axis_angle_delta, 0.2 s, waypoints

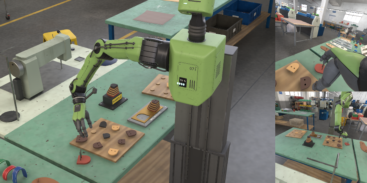R 51 -526 118, 1 35 -94, 96 24 10, 76, tips 15 1 124, 24 92 125, 6 92 125, -10 40 66. Base. Camera 1428 442 1283, -78 -39 -49, -44 90 -1

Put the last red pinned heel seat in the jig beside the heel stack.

position: -0.1 0.0 0.0; rotation: -0.89 0.10 -0.44 0.3; thumb: 0.0 0.0 0.0; index: 0.0 0.0 0.0; middle: 0.0 0.0 0.0; ring: 0.0 0.0 0.0
base: -0.4 0.0 5.2
